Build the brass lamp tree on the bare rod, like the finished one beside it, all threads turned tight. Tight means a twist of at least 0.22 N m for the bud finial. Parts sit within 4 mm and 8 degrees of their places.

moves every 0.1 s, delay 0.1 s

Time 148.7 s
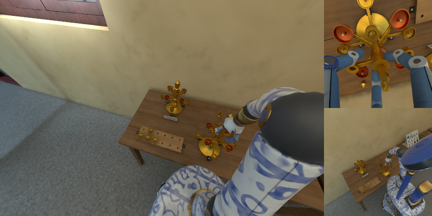C551 R590649325494599511452488587039t500463647i522508644m480507644e552535270

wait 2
R500501500i492499497m507499497
Ri499500500m501500500
Rt500499500i501501500m499501500
Rt500498500i501501500m499501500
R500497500t500497500i501501500m499502500
R500492500t500496500i502502500m498502500
R497487500t500498500
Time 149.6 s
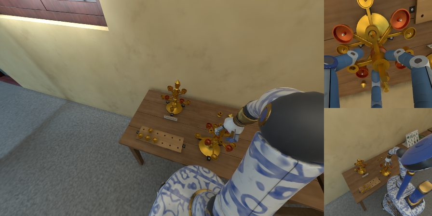C551 R590648325494599511452488587043t500461647i524509645m478508644e552535270

R493485500t500501500i505504501m495504501
R481490502t500503500i506506501m493507502
R468497504499499500500t500504500i506506501m493507502
R455503506499498499500i504505501m495506501
R446507506499497499500t500501500
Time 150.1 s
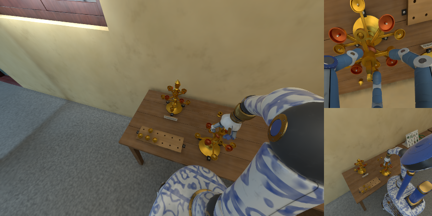C550 R582642326494599510451488587054t500462647i530515646m471515646e550533264

R442511507499495499500
R442514507499494499500
R442516507499494499500m500501501
R442517506498493499500
R443518507498493499500e475508515
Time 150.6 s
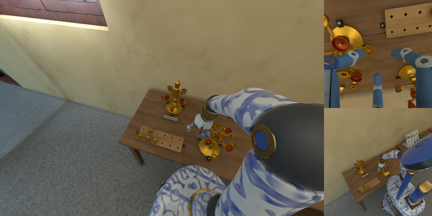C551 R551648330497600508444492582058t500463647i532518646m468518646e543533264

R443520507498493499500e471510517
R444522506498492500500e471512518
R446524507498492500500
R446527507498493499500
R447530507499494499500
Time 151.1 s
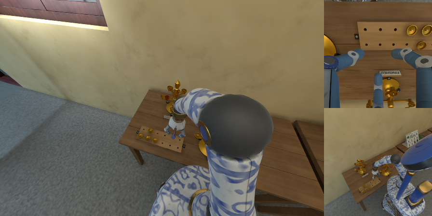C550 R521659334499600503433497574058t500463647i532518646m468519647e527540275

R450534506499494500500
R455538506499495500500
R463543505499497500500
R472546504500497501500
R484542503
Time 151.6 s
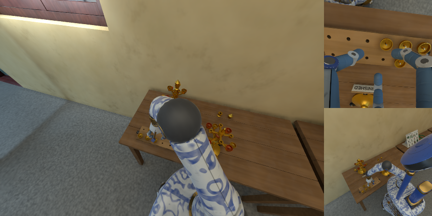C551 R495678337502600500426501567058t500463647i532518646m468519647e510555286

R494537501
R500530501
R501523501500500500500
R501515500
R501510500
